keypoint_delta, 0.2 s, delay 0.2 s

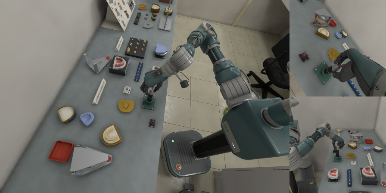R 88 571 355, -1 100 1, -97 -1 -25, 24, tips 13 24 124, 23 63 125, 6 64 125, -10 43 56, -22 41 51. Base. Camera 693, 9 87 49, 99 -10 0

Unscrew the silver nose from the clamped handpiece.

R493499501548502508453500484t502476500i500528500m500527501r500498508l501498506 B500500500
